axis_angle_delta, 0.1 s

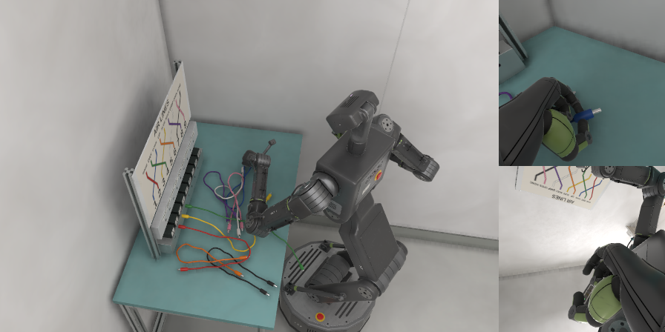R 200 -235 317, 16 10 98, 32 94 -15, 17, tips 17 24 107, 17 69 108, 6 44 74, -10 40 66, -21 39 59. L 498 -14 30, 2 -44 -90, -100 -4 0, 1, tips 18 -34 106, 18 -57 107, 7 -44 67, -9 -40 60, -21 -40 54. Base. Camera -436 1106 1746, 42 -48 -77, -76 -64 -2

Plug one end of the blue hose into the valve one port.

right position: 0.0 0.0 0.0; rotation: -0.97 -0.24 -0.02 0.1; gripper: 1.8; thumb: 0.0 0.0 0.0; index: 0.0 0.1 0.0; middle: 0.0 0.0 0.0; ring: 0.0 0.0 0.0; little: 0.0 0.0 0.0
left position: 0.0 -0.1 1.9; rotation: 0.49 0.66 -0.57 0.1; gripper: 0.0; thumb: 0.1 -1.1 -0.5; index: 0.2 1.2 -0.6; middle: 0.0 0.0 -0.3; ring: 0.0 -0.1 -0.2; little: 0.0 -0.1 -0.2
base: 0.0 0.0 0.0
